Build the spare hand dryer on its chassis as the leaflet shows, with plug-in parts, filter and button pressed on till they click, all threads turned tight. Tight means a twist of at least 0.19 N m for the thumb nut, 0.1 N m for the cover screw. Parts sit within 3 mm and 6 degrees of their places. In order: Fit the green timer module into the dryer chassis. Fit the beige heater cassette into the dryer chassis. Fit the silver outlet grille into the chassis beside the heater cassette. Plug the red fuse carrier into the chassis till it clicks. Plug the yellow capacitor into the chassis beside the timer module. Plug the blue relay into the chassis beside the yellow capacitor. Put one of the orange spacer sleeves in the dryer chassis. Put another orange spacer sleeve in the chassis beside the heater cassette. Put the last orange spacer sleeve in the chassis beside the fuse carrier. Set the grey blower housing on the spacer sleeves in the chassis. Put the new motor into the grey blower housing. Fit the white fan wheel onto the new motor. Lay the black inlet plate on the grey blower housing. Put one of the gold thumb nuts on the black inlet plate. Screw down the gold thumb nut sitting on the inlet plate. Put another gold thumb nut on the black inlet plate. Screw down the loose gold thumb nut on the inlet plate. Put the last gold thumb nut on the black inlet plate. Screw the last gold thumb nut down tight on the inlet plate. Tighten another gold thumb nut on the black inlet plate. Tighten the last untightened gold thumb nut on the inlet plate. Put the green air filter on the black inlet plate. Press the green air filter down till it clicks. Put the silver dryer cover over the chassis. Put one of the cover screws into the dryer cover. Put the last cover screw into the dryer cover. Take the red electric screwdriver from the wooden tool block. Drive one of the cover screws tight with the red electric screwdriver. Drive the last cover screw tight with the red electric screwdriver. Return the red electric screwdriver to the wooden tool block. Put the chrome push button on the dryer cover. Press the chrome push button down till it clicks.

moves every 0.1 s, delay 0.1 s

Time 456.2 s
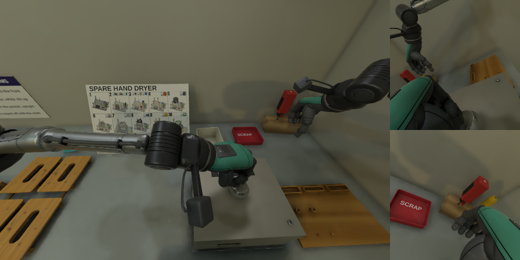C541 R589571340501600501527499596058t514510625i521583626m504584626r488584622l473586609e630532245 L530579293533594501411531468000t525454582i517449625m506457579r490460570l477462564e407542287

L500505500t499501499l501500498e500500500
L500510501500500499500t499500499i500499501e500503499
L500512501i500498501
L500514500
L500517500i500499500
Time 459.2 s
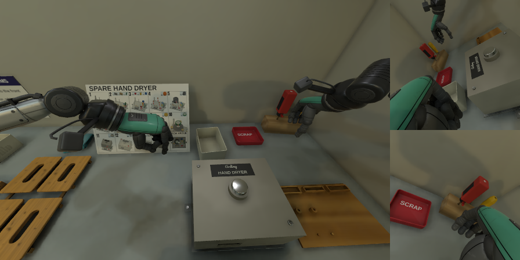C541 R589571340501600501527499596058t514510625i521583626m504584626r488584622l473586609e630532245 L473574313519598501407518467000t521456580i517452624m506457574r490460567l478461560e379537250

L443499503499500506500
L442499501499500506500
L441499497499500506500
L441499494499500506500
L441499492499500505500
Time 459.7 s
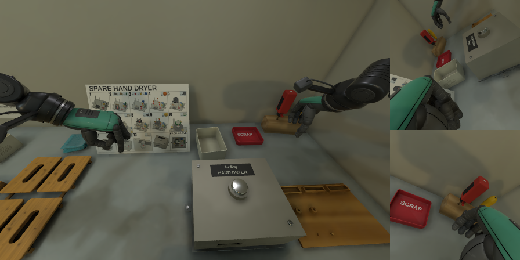C541 R589571340501600501527499596058t514510625i521583626m504584626r488584621l473586609e630532244 L445573312510599500406510467000t521456580i517452624m506457574r490460567l478461560e375536236

L441499489499500505500
L441499486499500506500
L444499485499500506500e500500475
L455499486499500504500e500502480
L469499490499500503500
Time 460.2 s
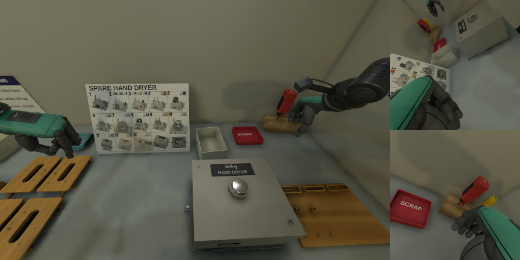C541 R589571339501600501527499596058t514510625i521583626m504584626r488584621l473586609e630532245 L412572304502600500406502466000t521456580i517452624m506457574r490460567l478461560e374535218

L483499495
hold
hold
hold
Li500502500
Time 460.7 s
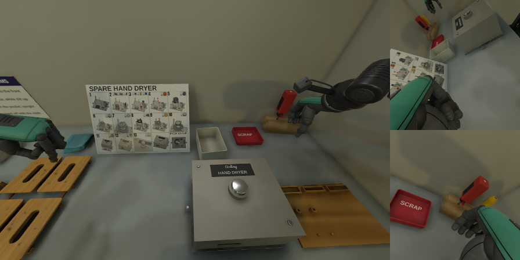C541 R589572340501600501527499596058t514510625i521583626m504584626r488584622l473586609e630532245 L408573303501600499406500467000t521456580i517452624m506457574r490460567l478461560e375535216

L500500499t499500508i499493502m500500504
Lt498508529i499474505m499498521r500501513l500502505
Lt495533543i502455503m498477542r499492537l500500526
Lt495550534i503454499m498445544r497456553l497475546
Lt497544515i505465495m499447528r498439541l494439538
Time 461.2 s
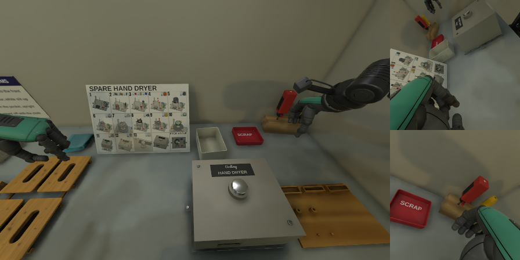C541 R589571340501600501527499596058t514510625i521583626m504584626r488584622l473586609e630532245 L408573303500600499406500467024t518473618i517420629m505446608r489459593l478464577e375535216

Lt499527500m500464509r499448517l494436515
Lt499513498m500482500r500471500l498462497
Lr500487498l500487494
Ll500495497
Lt500501500
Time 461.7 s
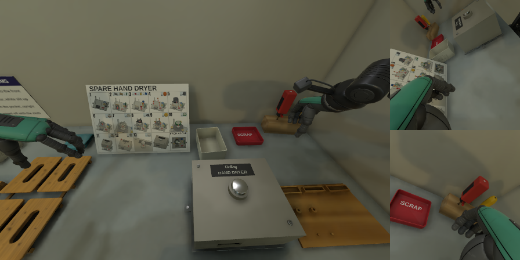C541 R589571340501600501527499596058t514510625i521583626m504584626r488584621l473586609e630532245 L408573303500600499406500467096t515512623i521396625m504394626r488395622l472399604e375535216

hold
hold
hold
hold
hold
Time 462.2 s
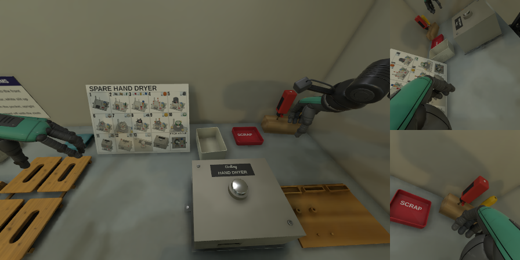C541 R589571340501600501527499596058t514510625i521583626m504584626r488584621l473586609e630532245 L408573303500600499406500467096t515512623i521396625m504394625r488393622l472398604e375535216

hold
hold
hold
hold
hold
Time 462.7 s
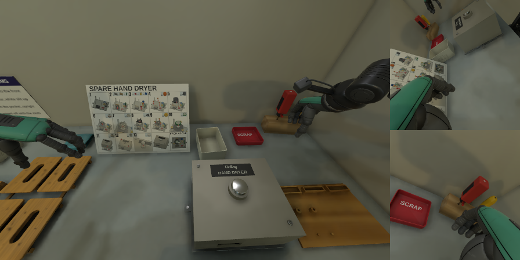C541 R589571340501600501527499596058t514510625i521583626m504584626r488584622l473586609e630532245 L408573303500600499406500467096t515512623i521396625m504394625r488393622l472398604e375535216

done
